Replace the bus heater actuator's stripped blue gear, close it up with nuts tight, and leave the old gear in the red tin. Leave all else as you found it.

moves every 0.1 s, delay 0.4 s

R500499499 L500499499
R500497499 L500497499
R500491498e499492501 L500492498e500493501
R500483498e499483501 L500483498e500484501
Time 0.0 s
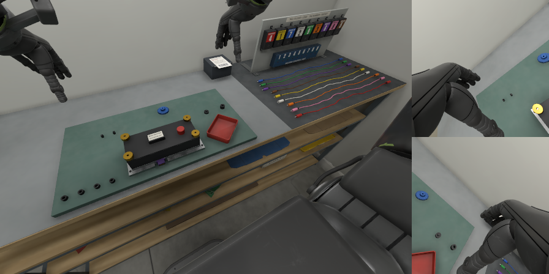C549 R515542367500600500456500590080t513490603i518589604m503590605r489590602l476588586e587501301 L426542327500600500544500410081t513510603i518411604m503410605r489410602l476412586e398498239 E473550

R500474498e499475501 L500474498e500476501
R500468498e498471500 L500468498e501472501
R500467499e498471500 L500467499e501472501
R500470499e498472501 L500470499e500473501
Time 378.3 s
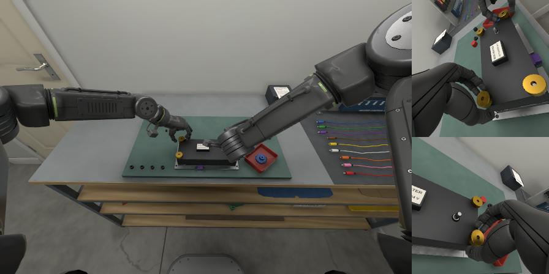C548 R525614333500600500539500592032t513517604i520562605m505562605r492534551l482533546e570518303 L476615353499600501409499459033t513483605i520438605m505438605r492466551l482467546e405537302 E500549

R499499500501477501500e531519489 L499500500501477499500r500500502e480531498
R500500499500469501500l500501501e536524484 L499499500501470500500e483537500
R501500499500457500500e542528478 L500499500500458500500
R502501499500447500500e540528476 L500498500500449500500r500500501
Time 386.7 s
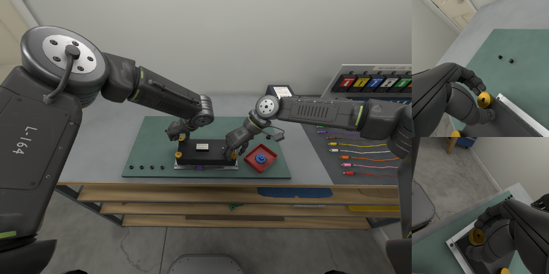C548 R525614333500600500407500462030t513518604i520561605m505561605r492534555l482533550e597548296 L475615353501600501596500470031t513482605i519439605m506439606r492466555l482466549e447527311 E500549

Ri500498500m500498499 Lt500492498i500503499m499503498
Rt500508498i499496498m500496498r500500498l501500499 Lt501485496i499505498m499505497r500500497l500500498
Rt501510497m500494498l501500498 Lt501482495i499507498m500507497
Ri499495498r500500497 Li499508498l501500498
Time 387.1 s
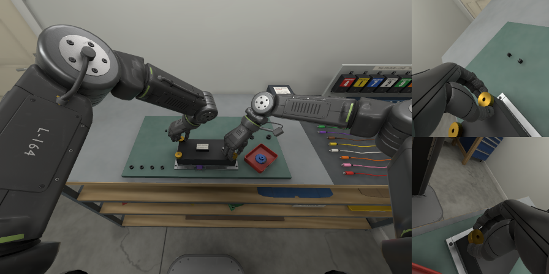C548 R525614332500600499413500450021t513521604i520555606m505555606r492534555l482533550e595549298 L476614353500600501599500483022t513479605i520445606m506445606r492466555l482467550e450527311 E500549

Rt501510498i499494499m500493498l501500498 L499499499500503500500t502485496r500500498l501499498
Rr500500498l500500498 L499499499500510500500t502487497i499507498m500506498r500500498
Ri499493498r500500498 L499499499500520500500t502490497i499506498m500504498r500500498l500500498
Rr500500498l500500498 L499499500500532500500r500500498l500500498
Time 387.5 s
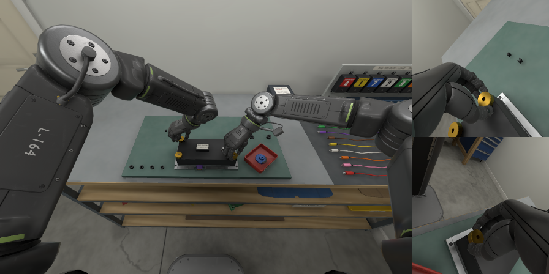C548 R525614333500600500413500450019t513523604i520555605m505555605r492534554l482533548e595549298 L476615353500600501599500483019t512477604i520444605m505446605r492466553l482467548e450527311 E500549

Rt501511497r500500498 L499500499500542500500m500504499r500500498e476491497
Rr500500498l500501498 L500499499500548500500t500488497r500500498l500500498e462499498
Rt501512497r500500498 L500499499500550500500t501486497i499507499m500505499r500499498l500499498e451507498
Rr500501498l500501498 L500499499500551500500t501485496i499508498m500506498
